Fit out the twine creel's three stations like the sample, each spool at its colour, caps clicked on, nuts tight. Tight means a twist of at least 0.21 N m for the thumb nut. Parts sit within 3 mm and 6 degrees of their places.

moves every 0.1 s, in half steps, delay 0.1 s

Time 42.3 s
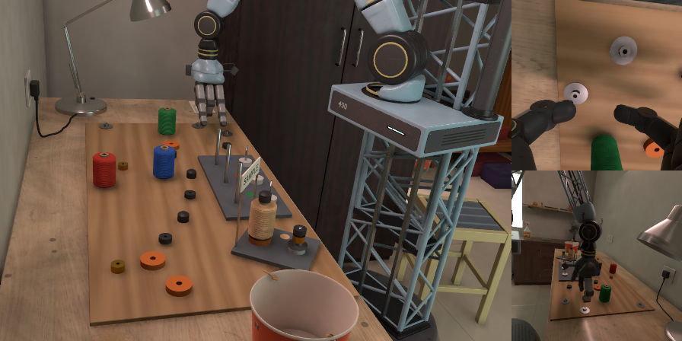C525 R475642660501600498530498405044t500464659i530621661m500531660r470623659e536476651

R482526528t500498501m500500501r500502498
R489526524500502500500t500502499
R494524515t500501498m500498499r500501499
R497518505t500500499m500501500r500502498
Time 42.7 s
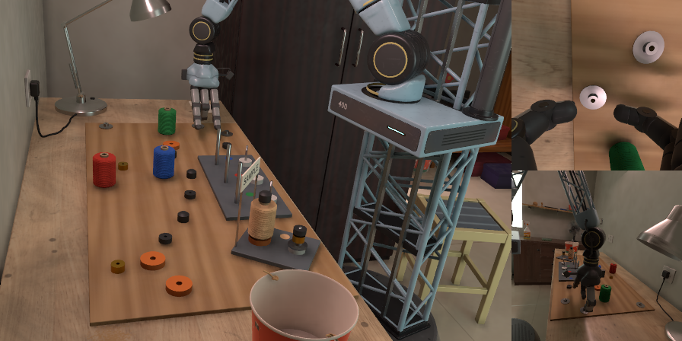C525 R472648665501600498528498404043t500465658i530621661m500531660r470622659e532481654

R499514502t500502500m500501500
R498508499i500505496r500504497
hold
R500500500r500502498
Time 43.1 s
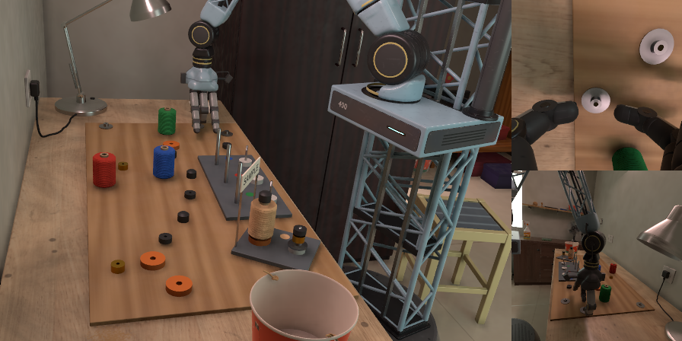C525 R472650665501600498528498404042t500466658i530623658m500532660r470624658e531482655

Ri500501499r500501499
hold
R502504501
R501512502
R499518502
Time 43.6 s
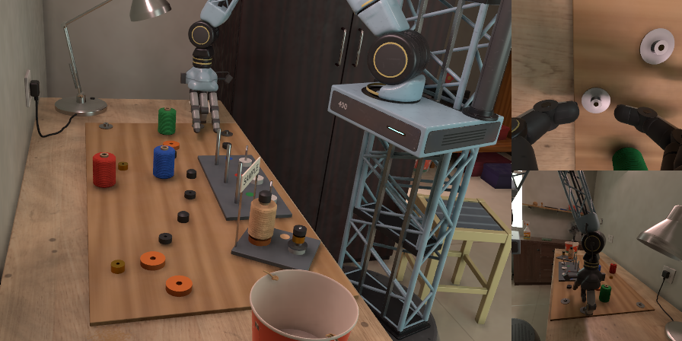C525 R472650665501600498528498404042t500467658i530625657m500532660r470625657e530483655

R500522500
R501518498
R500512500t500501500m500499500
R500506500499502502500t500505500m500496500
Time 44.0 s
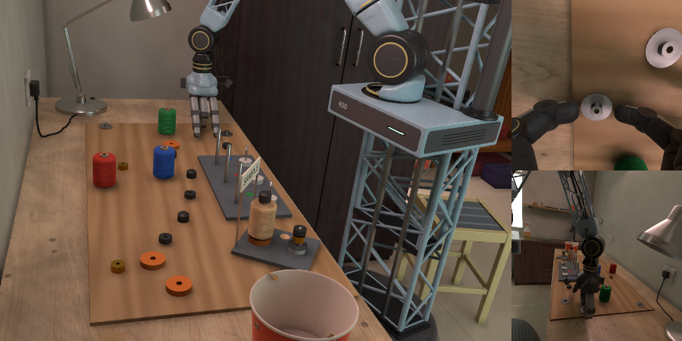C525 R472654666501600498528498404042t500467658i530625657m500532660r470625657e528485656

R500504500t500506500m500495500
Rm500495500
Rm500495500
Rt500499500m500499500
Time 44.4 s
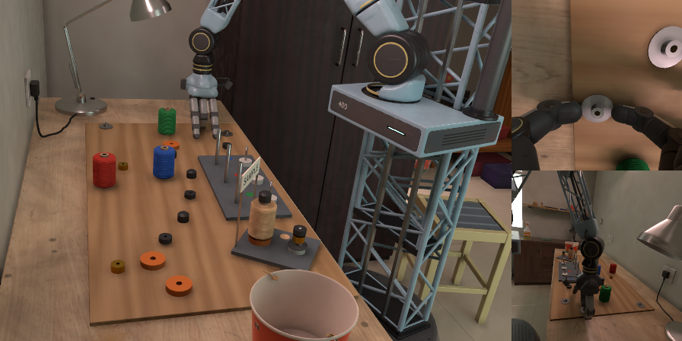C525 R472655666500600498527498404034t500471659i530625657m500527661r470625657e528485656

Rt500500498i500497502m500496498r500497503
Rt500501498i500493506m500495497r500493506
Rt500503499i500493506m500494498
Ri500492506r500492506
R500490500i500492506r500492506
